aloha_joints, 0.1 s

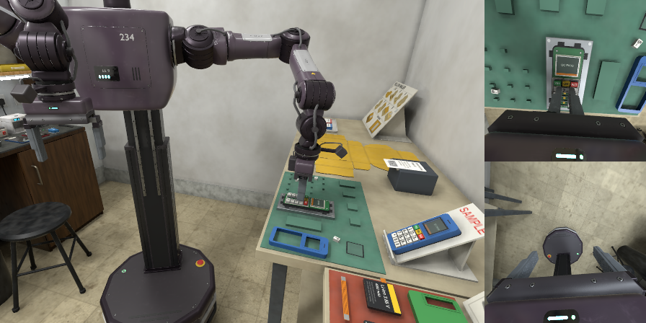R joints 130 22 -118 123 -60 24 -172, 370 -61 1058, 0 0 -100, 0 -100 0, 110. L joints 45 95 -68 103 -67 -1 -18, 336 502 892, 0 -1 -100, 90 -44 0, 13. Torso joints 780. Base. Camera 947 222 1276, -90 15 -40, 16 99 2
[0.778, 1.652, -1.182, 1.793, -1.162, -0.024, -0.312, 0.12, 2.265, 0.391, -2.066, 2.148, -1.055, 0.425, -3.004, 1.00, 0.780, 0.000, 0.000, 0.000]

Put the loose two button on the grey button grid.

[0.778, 1.652, -1.183, 1.802, -1.161, -0.035, -0.305, 0.25, 2.265, 0.391, -2.066, 2.149, -1.055, 0.425, -3.004, 1.00, 0.780, 0.000, 0.000, 0.000]
